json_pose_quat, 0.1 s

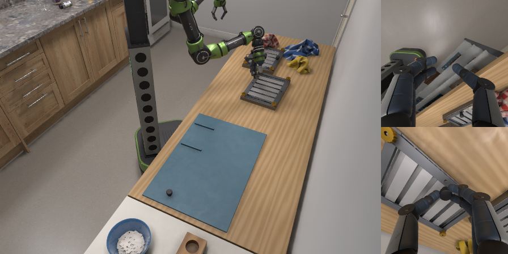R 536 -247 949, -1 0 -100, -4 100 0, 15, tips 0 -16 145, 12 15 146, -12 17 146. L 541 476 997, 0 -1 -100, 100 -4 0, 30, tips 0 24 145, 12 -23 146, -12 -23 147. Base. Camera -194 -1553 1904, 18 70 -69, 97 -25 0
{"right": {"position": [0.536, -0.247, 0.949], "rotation": [0.003, 0.020, -1.000, 0.002], "gripper": 0.015, "thumb": [0.000, -0.016, 0.145], "index": [0.012, 0.015, 0.146], "middle": [-0.012, 0.017, 0.146]}, "left": {"position": [0.541, 0.476, 0.997], "rotation": [0.002, 0.721, 0.693, -0.002], "gripper": 0.030, "thumb": [0.000, 0.024, 0.145], "index": [0.012, -0.023, 0.146], "middle": [-0.012, -0.023, 0.147]}, "base": [0.000, 0.000, 0.000]}

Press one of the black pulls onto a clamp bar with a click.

{"right": {"position": [0.538, -0.245, 0.949], "rotation": [-0.002, 0.024, -1.000, -0.001], "gripper": 0.000, "thumb": [0.000, -0.004, 0.140], "index": [0.012, 0.003, 0.141], "middle": [-0.012, 0.005, 0.142]}, "left": {"thumb": [0.000, 0.023, 0.145], "index": [0.012, -0.022, 0.146]}}
